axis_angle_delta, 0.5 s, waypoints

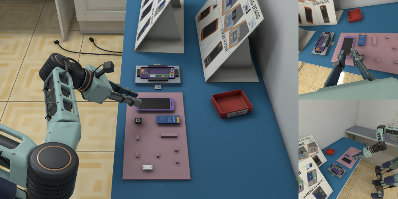R 533 193 875, 74 16 -66, 21 -98 -1, 21. Camera 429 -632 1692, 13 70 -70, 98 -18 0

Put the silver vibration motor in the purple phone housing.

position: 4.8 13.6 0.4; rotation: 0.01 -0.01 -1.00 15.8; gripper: 1.9
